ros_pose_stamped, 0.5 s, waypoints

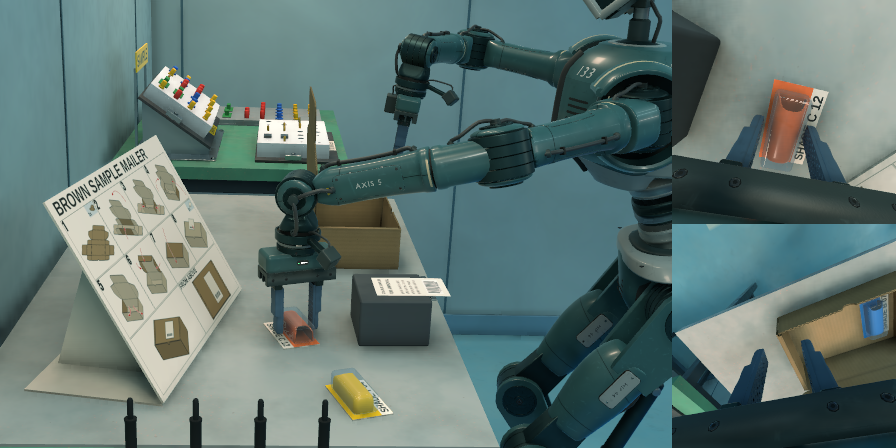R 455 -118 975, 14 0 -99, -3 100 -1, 40. L 570 444 820, -1 0 -100, 87 49 -1, 46. Base. Camera 366 1764 1398, 11 -95 -30, -99 -12 4
right_pose: {position: {x: 0.4547, y: -0.1179, z: 0.9748}, orientation: {x: -0.017, y: 0.997, z: -0.001, w: 0.069}}
right_gripper: {position: 0.0398}
left_pose: {position: {x: 0.5699, y: 0.4443, z: 0.8198}, orientation: {x: -0.506, y: -0.863, z: 0.003, w: 0.002}}
left_gripper: {position: 0.0461}
base: {forward: 0.0000, left: 0.0000, turn_left: 0.000}

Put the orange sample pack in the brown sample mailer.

right_pose: {position: {x: 0.4545, y: -0.1181, z: 0.9744}, orientation: {x: -0.017, y: 0.997, z: -0.001, w: 0.069}}
left_pose: {position: {x: 0.5697, y: 0.4439, z: 0.8188}, orientation: {x: -0.506, y: -0.863, z: 0.003, w: 0.002}}
left_gripper: {position: 0.0371}
base: {forward: 0.0000, left: -0.0001, turn_left: 0.000}
